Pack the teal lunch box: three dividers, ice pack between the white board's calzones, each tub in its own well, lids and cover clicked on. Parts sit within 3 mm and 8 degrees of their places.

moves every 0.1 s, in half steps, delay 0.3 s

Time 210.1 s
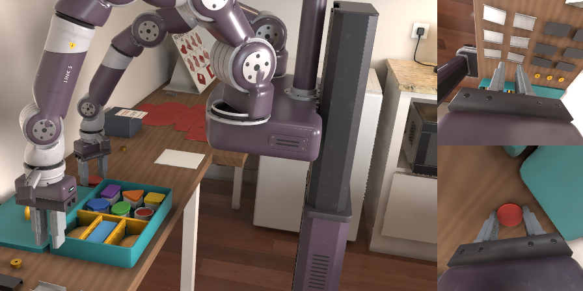C522 R418667587501600500432501426052e458553588 L430634454501600500402501521024e458513467

R523404474500492500500
R553430435500486498500
R579462406500478498500
R586482395500472498500
R588494393500470498500
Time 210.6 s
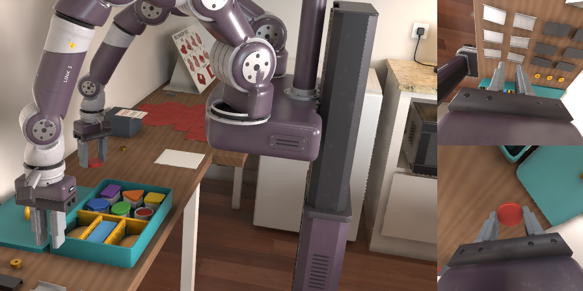C522 R420651585499600499434499425052e461536586 L430634454501600500402501521024e458513467

R588498393498468498500
R590500393498468498500
R590502391498470498500
R586508395498472498500
R579514402498476500500
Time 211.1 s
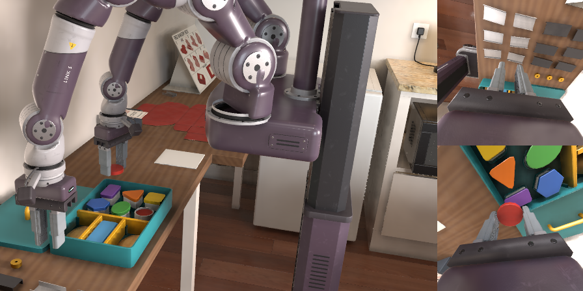C522 R440645559500600501454501411052e470525568 L430634454501600500402501521024e458513467

R564524427498480498500
R543534454498486498500
R521534476
R509524491
R504512498
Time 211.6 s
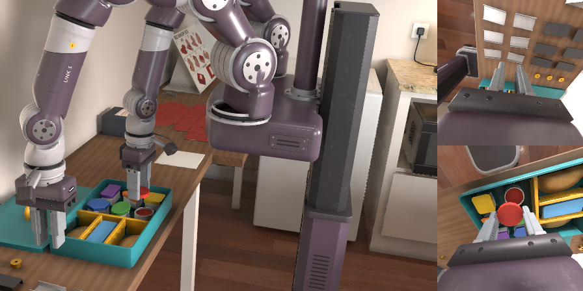C522 R460648534500600501475501403052e480526549 L430634454501600500402501521024e458513468

hold
R502502502
hold
hold
R502500500
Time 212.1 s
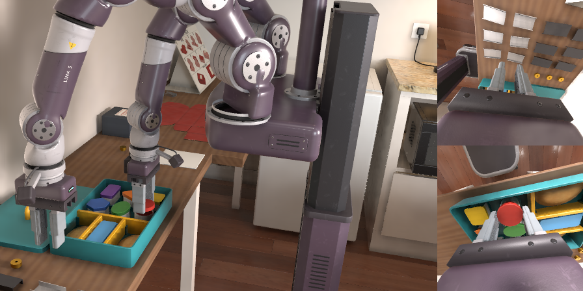C522 R463654531501600500478501402052e481530546 L429634454501600500402501521024e458513468

R502510500
R502522502
R502520502498500502500
R502514502
R502510502
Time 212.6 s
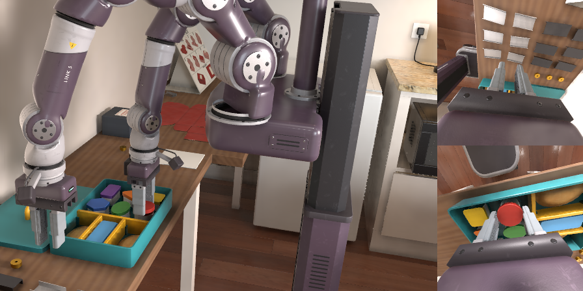C522 R463656531501600501478501402052e480532545 L430634454501600500402501521024e458513468

R502510502
R500512502
hold
R500508502
R500504502
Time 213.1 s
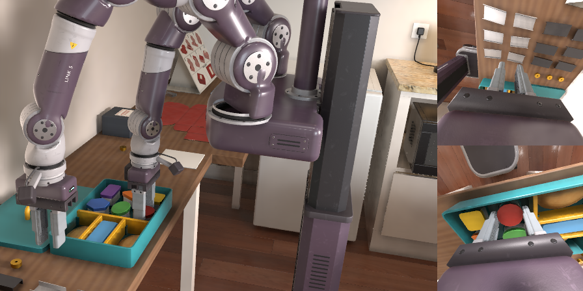C522 R463659531500600500478500403052e480535545 L430633454501600500402501521024e458513468

R500502502
hold
hold
R502498502
R502498502500500500500
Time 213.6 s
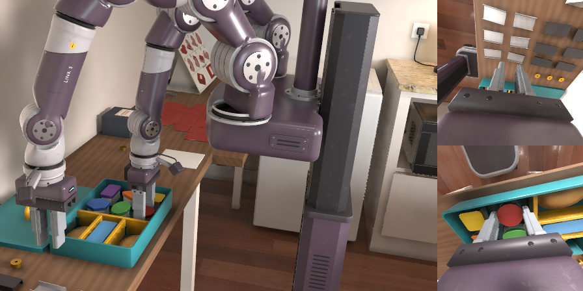C522 R463659531501600500478500403052e480535545 L430634454501600500402501521024e458514468

hold
hold
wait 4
R502498502500500500511 L502498502500500500503
hold
hold
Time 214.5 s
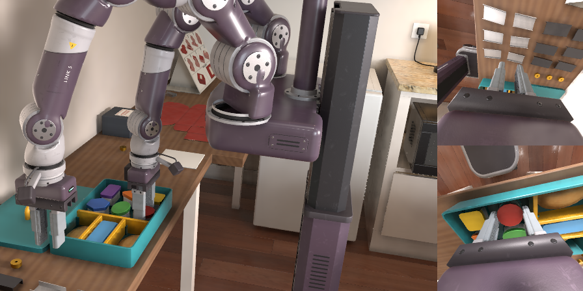C522 R463659531501600500478500403052e480535545 L430634454501600500402501521024e458513468

R502490500 L499498512
R502474500500498502500 L491500527
R499448510 L478504558
R495424526 L464506591
R485424559 L455508614
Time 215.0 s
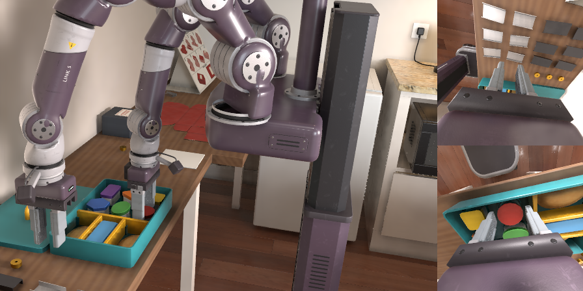C522 R463657530501600500478500403063e480534545 L429634455501600500402501521027e457513468

R473444598 L450508625
R466464623502502498500 L448510629
R463474631 L447510631
R463476631 L447510631
R465478631 L449510631
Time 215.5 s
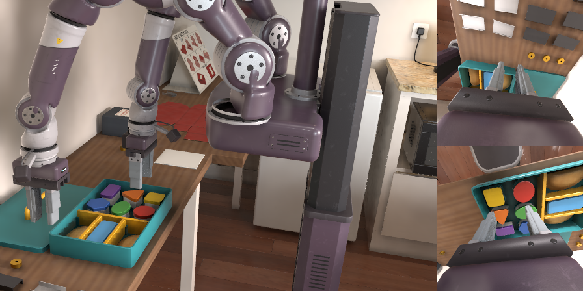C522 R458642545500600499479499402063e480519555 L418636481502600499402502521027e450516484

R465478631 L449510631
R463476633 L449512631
R466478627 L450518625
R469482619 L453524616
R475488600 L464532589
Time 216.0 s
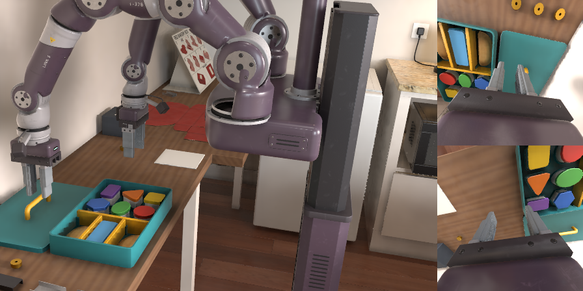C522 R449636578501600499478499402063e475514579 L404640514502600499402502521027e445524505

R482494576 L480538554
R489498549 L491534525
R493500527 L497522508
R499502512 L500512500
R500502504
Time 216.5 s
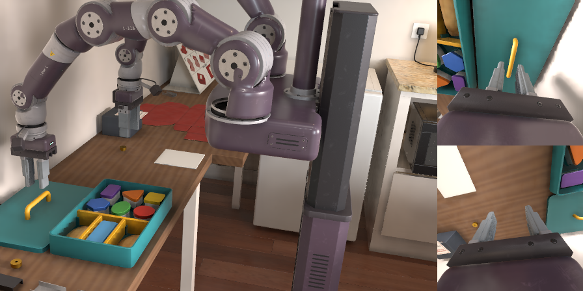C522 R441633603501600499478499402063e474513598 L395648537502600499402502521027e442540520

L502502498
hold
hold
hold
hold
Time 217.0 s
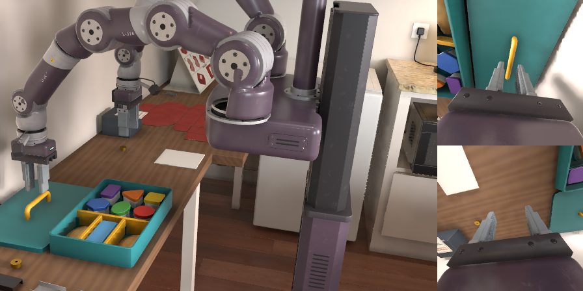C522 R441634606501600500478500402063e473514600 L395651537501600499402501521027e441544521

hold
L500498498
R502498498
hold
L502498498
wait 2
L502504500
L504512500
L504522500500500502500
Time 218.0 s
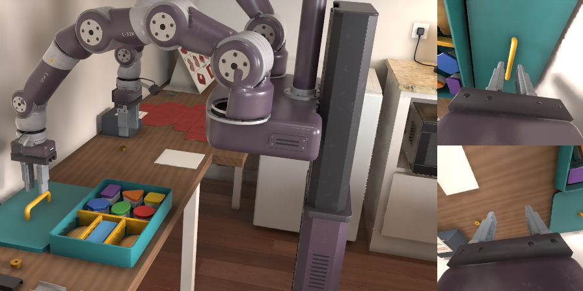C522 R441633606500600500478500402063e473514600 L395651537501600499402501521027e441544520

L502530500
L502536498
L502538498
L502532498
L502524498
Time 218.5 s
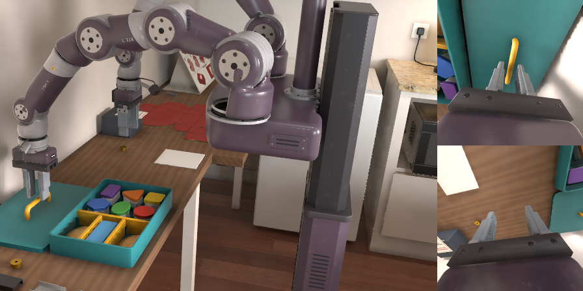C522 R441633606500600500478500402063e473514600 L395656537501600499402501521027e441548521

L502514498
L502506500
hold
hold
hold
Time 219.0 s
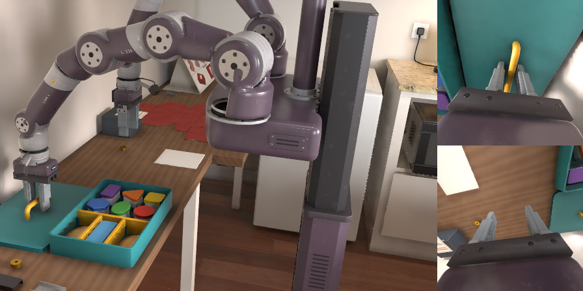C522 R441633606500600500478500402063e473514600 L395663537501600499402501521027e441556521

L502498498500500500473
hold
hold
hold
hold
hold
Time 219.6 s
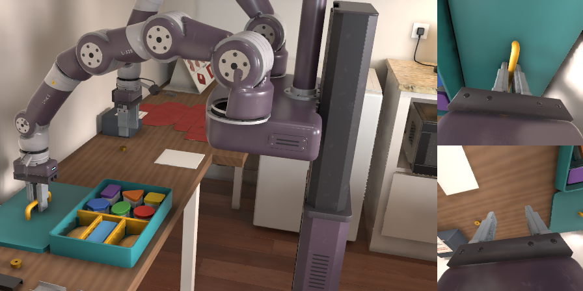C522 R441633606500600500478500402063e473514600 L395663537501600499402501521013e441556521

L500498500
L500484500
L500460500
R502498498 L502424500
L512402497
L545408491
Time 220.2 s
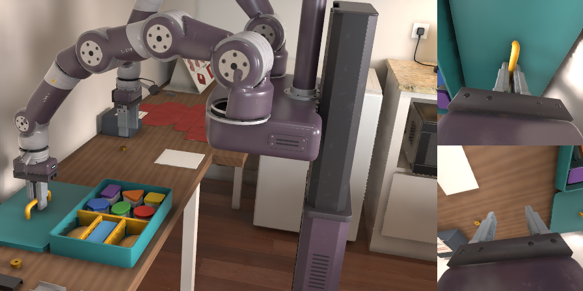C522 R440634606501600500478500402063e473514600 L395661537501600499402501521012e441555521

L582430483
L611458476500500498500
L626478474
L632494472
L630500474
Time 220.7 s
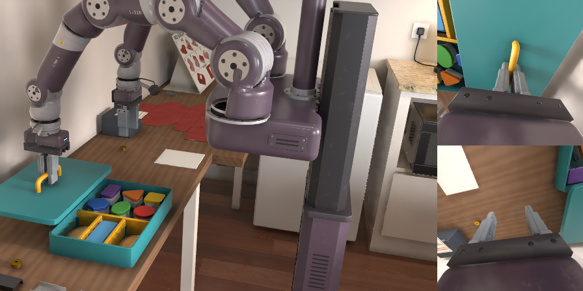C522 R441634606501600500478500403063e473514600 L406642535499600500402499521012e445531520

L621508475
L607514478
L578522482
L549526489
L523522494
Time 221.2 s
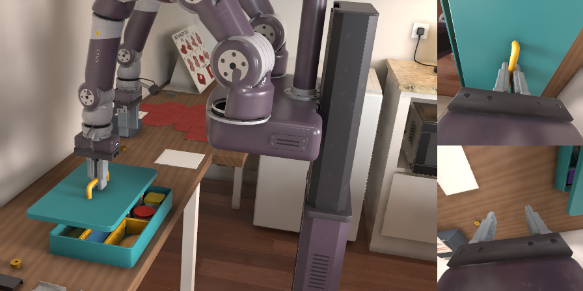C522 R441634606501600500478500403063e473514600 L438642528500600500402500521011e456517520

L508514497
L502506498
Re498500500 Le506506497
L502498500
hold
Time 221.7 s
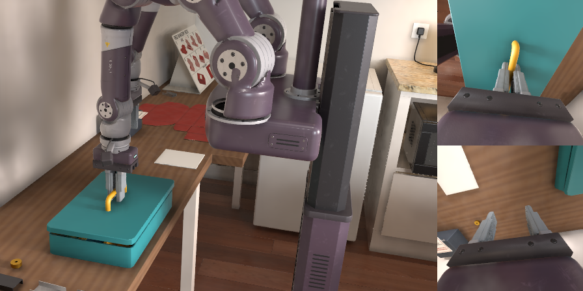C522 R440634606501600500478500402063e473514600 L447647526501600500402501521011e457521521

hold
hold
L502506500
L502514500
L502516498
L502512498
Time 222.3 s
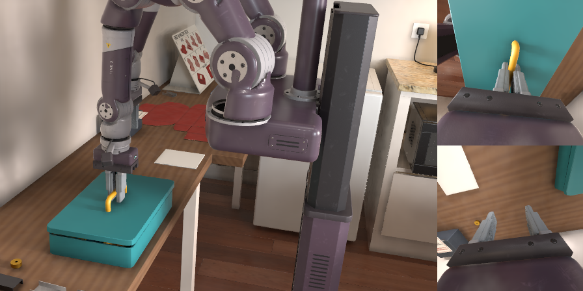C522 R440634606501600500478500402063e473514600 L447648526501600500402501521011e458521521

L502510500
L502510500
L502508500
L502510500
L502514500
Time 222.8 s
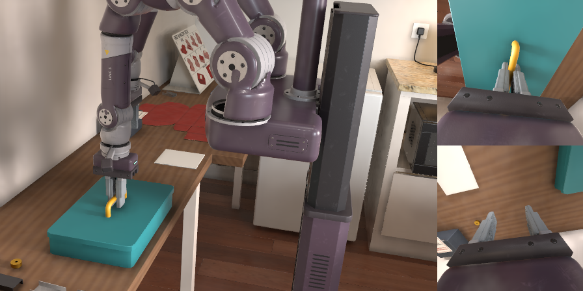C522 R441634605500600500478500402063e473514600 L447651526501600500402501521011e456525521

hold
L502508500
L502502500
L502500500
hold
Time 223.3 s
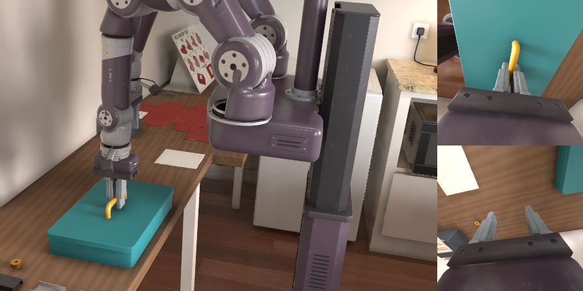C522 R441634605500600500478500402063e472514600 L447652526500600500402501521011e456525521

hold
hold
hold
L502504500
L502508500
Re498502500 L502512500e500516500
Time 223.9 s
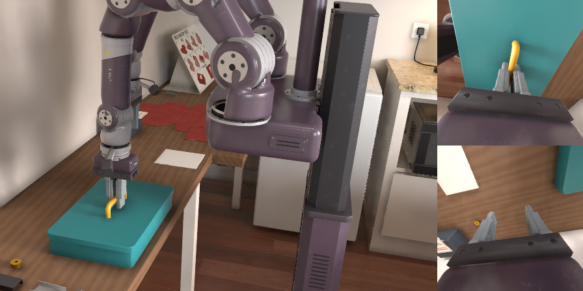C522 R441634606500600500478500402063e473514600 L447652526501600500402501521011e456525521

Re496500500 L502516500e504520498
Re496500500 L502520500e502522498
Re496500500 L502522500e500524500
Re496500500 L500526502e500528502
Re496498500 L502530502e498530502
Re500498500 L500500500e498500502
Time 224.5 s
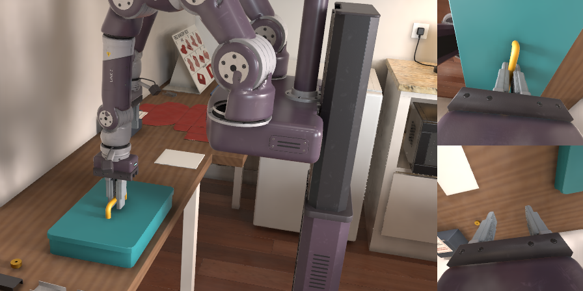C522 R441633605500600500478500402063e472514600 L447652526500600500402501521011e457526521

hold
L496500502
L496500502
hold
hold
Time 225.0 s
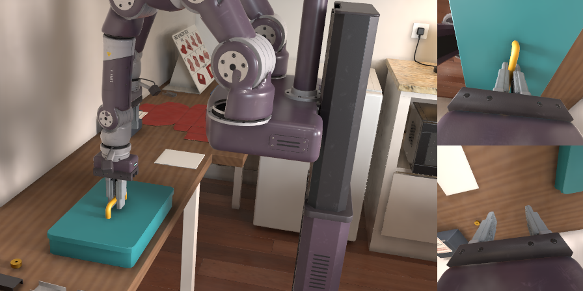C522 R440634606501600500478500403063e472514600 L447652526501600499402501521011e458526521

L500498500500500500500
hold
hold
hold
L502498498
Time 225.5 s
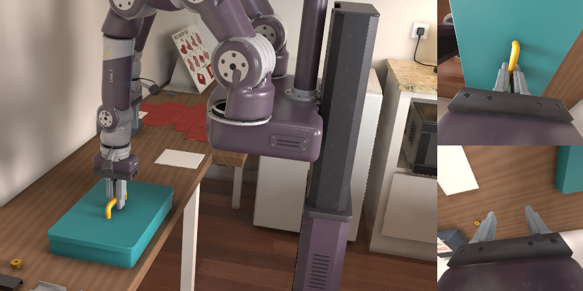C522 R441634606500600500478500403063e472514600 L447652526501600499402501521011e458526521

hold
hold
hold
L502498500500500500529
hold
hold
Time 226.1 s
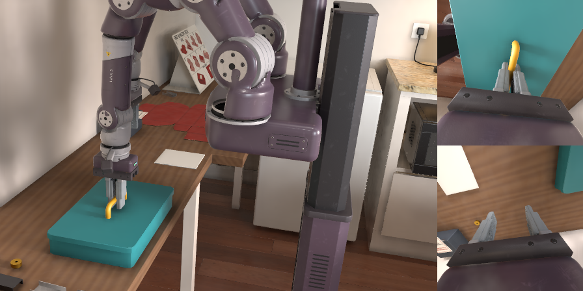C522 R440634606501600500478500403063e472514600 L447652526501600499402501521011e458526521

hold
hold
L500488498
L498474500
L498444500
L500418498
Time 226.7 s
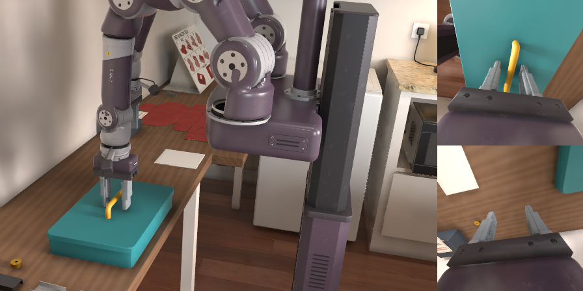C522 R441634606501600500478500402063e472514600 L447652526501600499402501521040e458526521

L501406476
L502408446500500500500
L502422424
L503438416
L504456426
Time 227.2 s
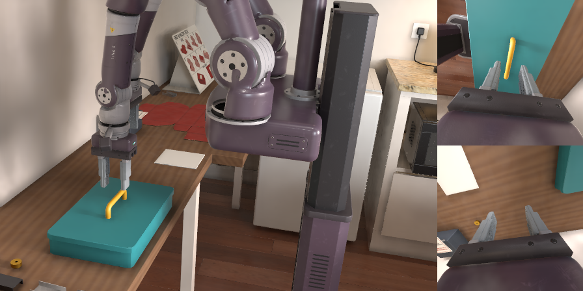C522 R441634606501600500478500402063e472514600 L446636524500600500402500521040e464512517

L502470444
L502484464
L502492478
L501498488
L501502494
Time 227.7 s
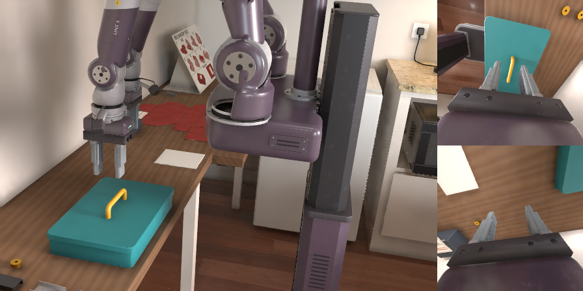C522 R441634605501600500478500403063e472514600 L446622507500600500402500521040e470499502

L502502496500500500500
hold
hold
hold
hold
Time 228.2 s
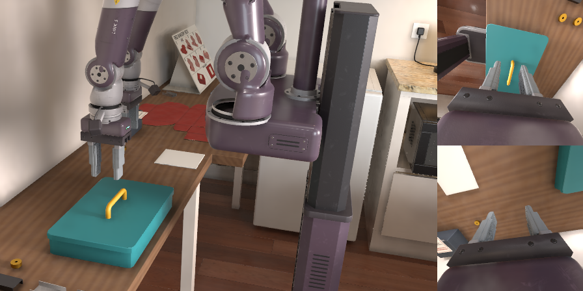C522 R440634605501600500478500402063e472514600 L446621503501600500402501521040e470498500

hold
hold
hold
L502498500
hold
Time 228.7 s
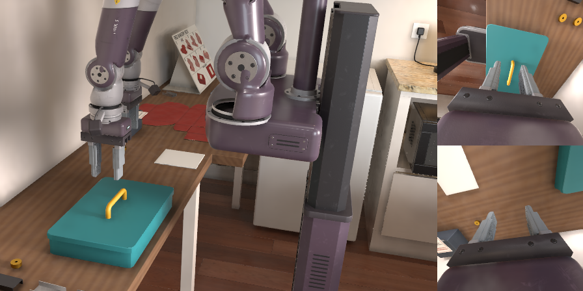C522 R441634605501600500478500402063e472514600 L446621503501600500402501521040e470498500

hold
hold
hold
hold
hold
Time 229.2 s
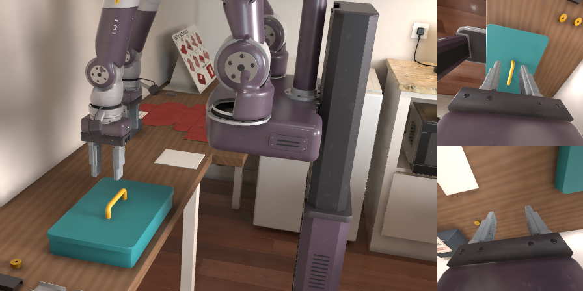C522 R441634605501600500478500402063e472514600 L446621503501600500402501521040e470498500

done
